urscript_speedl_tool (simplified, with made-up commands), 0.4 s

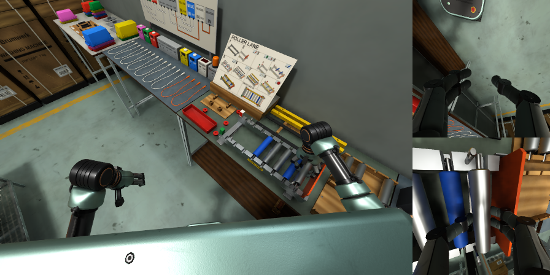R 444 654 256, 25 94 -23, 68 -34 -64, 25, tips 0 -21 144, 12 21 146, -12 21 146. L -292 602 184, -2 98 20, -97 3 -23, 36, tips 0 27 145, 12 -26 146, -12 -26 147. Base. Camera 731, 0 83 56, 100 0 0

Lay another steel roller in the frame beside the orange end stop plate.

right: speedl(in_tool([0.001, 0.000, 0.002, 0.00, 0.00, 0.00]), a=5)
right: rq_move(234)
right: set_thumb([0.000, 0.000, 0.000])
right: set_index([0.000, 0.000, 0.000])
right: set_middle([0.000, 0.000, 0.000])
left: speedl(in_tool([0.000, 0.000, 0.000, 0.00, 0.00, 0.00]), a=5)
left: rq_move(182)
left: set_thumb([0.000, 0.000, 0.000])
left: set_index([0.000, 0.000, 0.000])
left: set_middle([0.000, 0.000, 0.000])
set_base([0.000, 0.000, 0.000])
